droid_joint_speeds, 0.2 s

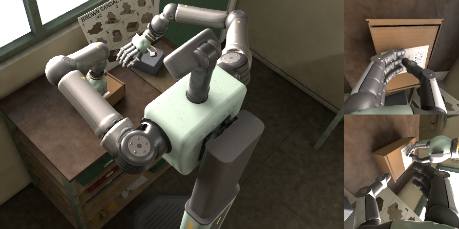R joints 68 61 -76 96 -49 28 46, 562 -177 1019, 10 78 -62, 8 61 79, 50, tips 0 -35 145, 23 33 147, 0 33 147, -23 33 147. L joints 104 3 -125 86 -55 6 -6, 576 -1 945, 17 -1 -99, 99 0 17, 0, tips 0 9 144, 23 -1 145, 0 -7 147, -23 -2 146. Torso joints 811. Base. Camera -338 644 2348, 35 -47 -81, -73 -68 8

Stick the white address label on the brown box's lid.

[0.00, 0.00, 0.00, 0.00, 0.00, 0.00, 0.00, 0.60, 0.000, 0.000, 0.000, 0.000, 0.000, 0.000, 0.000, 0.000, 0.000, 0.000, 0.000, 0.000, -0.09, -0.11, -0.04, -0.31, 0.02, 0.10, -0.14, 1.00, 0.000, -0.060, -0.033, 0.000, 0.030, -0.015, 0.000, 0.032, -0.017, 0.000, 0.032, -0.015, 0.001, 0.000, 0.000, 0.00]
